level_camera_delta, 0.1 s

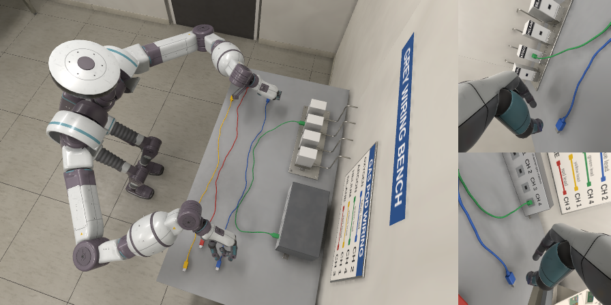R -50 1237 143, -1 80 -59, 100 -4 -7, 17, tips 21 32 153, 23 84 155, 9 55 93. L 189 1230 930, 32 81 50, -87 4 49, 16, tips 22 -32 153, 23 -84 154, 9 -55 92. Base. Camera 1321, -2 90 44, 100 2 0

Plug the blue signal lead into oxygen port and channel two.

R486510493499514501499t500500500i500500499m500500500 L492516512501486501501t500500500i500500500m500500500 B500500500
